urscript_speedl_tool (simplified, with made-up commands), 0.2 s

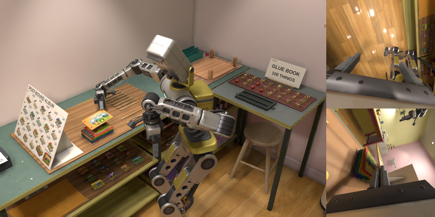R -384 1069 1678, 17 14 -98, -1 -99 -14, 3. L -54 856 1065, 0 100 0, -25 0 97, 110. Base. Camera 1185, -1 54 84, 100 1 0

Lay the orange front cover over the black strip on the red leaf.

right: speedl(in_tool([-0.030, -0.045, 0.096, -0.24, 0.01, 0.20]), a=5)
right: rq_move(254)
left: speedl(in_tool([0.000, 0.000, 0.000, 0.00, 0.00, 0.00]), a=5)
left: rq_move(0)
set_base([0.000, 0.000, 0.00])
